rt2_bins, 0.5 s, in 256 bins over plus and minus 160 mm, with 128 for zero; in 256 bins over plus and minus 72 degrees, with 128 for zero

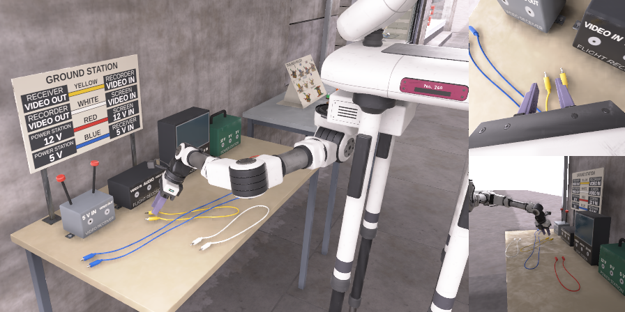R 745 265 49, 37 35 -86, 68 -74 0, 34. Base. Camera -102 1159 785, 47 -78 -41, -85 -52 2

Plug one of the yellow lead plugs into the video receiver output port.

0 129 129 104 129 128 126 177 128 128 128
